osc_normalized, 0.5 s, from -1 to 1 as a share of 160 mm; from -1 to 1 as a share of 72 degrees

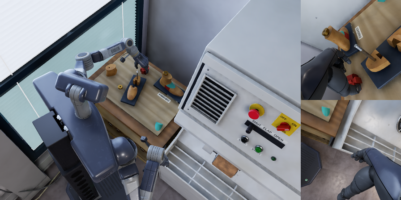R 223 -270 238, -42 0 -91, 91 0 -42, 96, tips 15 -12 123, 21 106 124, 4 106 125, -13 107 122, -28 104 102. L 588 338 99, 8 3 -100, -42 91 0, 40, tips 15 -9 124, 15 -85 125, 6 -43 74, -10 -40 66, -22 -39 60. Base. Camera -112 -570 1666, 33 38 -86, 81 -59 6

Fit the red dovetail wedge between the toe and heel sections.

[0.000, 0.000, 0.000, 0.000, 0.000, 0.000, -1.00, 0.000, 0.000, 0.000, 0.000, 0.000, 0.000, 0.000, 0.000, 0.000, 0.000, 0.000, 0.000, 0.000, 0.000, 0.000, 0.223, 0.120, -0.028, 0.097, -0.230, -0.079, 0.15, 0.000, 0.000, 0.000, 0.000, 0.000, 0.000, 0.000, 0.000, 0.000, 0.000, 0.000, 0.000, 0.000, 0.000, 0.000, 0.000, 0.000, 0.000]
